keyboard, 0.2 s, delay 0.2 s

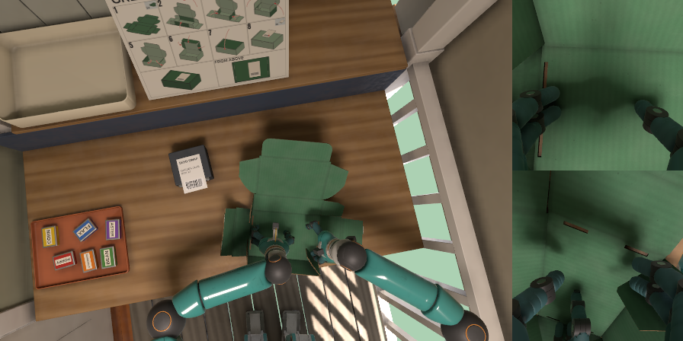R 195 1039 -74, -23 97 10, 29 16 -94, 71, tips 0 -45 145, 12 44 146, -12 42 147. L 63 1067 -51, -1 93 36, 100 5 -8, 79, tips 0 49 146, 12 -48 147, -12 -47 147. Base. Camera 1089, 1 99 14, 100 -1 0

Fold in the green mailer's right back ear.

R> d47 w1 k1 q2 l2 L> z6 thumb 0 0 -1
